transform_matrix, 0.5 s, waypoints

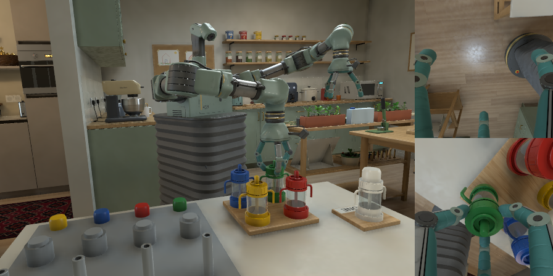R 525 -138 120, 0 0 -100, -25 -97 0, 48, tips 0 -31 145, 27 16 145, -27 17 145. L 526 340 336, 0 0 -100, 0 -100 0, 142, tips 0 82 147, 71 -41 147, -71 -41 147. Base. Camera 1006 -870 373, -72 67 -17, 68 73 -4
right matrix: 0.967 -0.254 0.004 0.525 -0.254 -0.967 -0.001 -0.138 0.004 0.000 -1.000 0.120; gripper: 0.048; thumb: 0.000 -0.031 0.145; index: 0.027 0.016 0.145; middle: -0.027 0.017 0.145
left matrix: 1.000 0.000 -0.002 0.526 0.000 -1.000 -0.002 0.340 -0.002 0.002 -1.000 0.336; gripper: 0.142; thumb: 0.000 0.082 0.147; index: 0.071 -0.041 0.147; middle: -0.071 -0.041 0.147
base: 0.000 0.000 0.000

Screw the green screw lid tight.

right matrix: 0.141 -0.990 -0.001 0.524 -0.990 -0.141 -0.003 -0.139 0.003 0.002 -1.000 0.114; gripper: 0.033; thumb: 0.000 0.003 0.126; index: -0.015 -0.009 0.115; middle: 0.014 -0.010 0.114
left matrix: 1.000 0.000 -0.002 0.526 0.000 -1.000 0.000 0.340 -0.002 0.000 -1.000 0.336
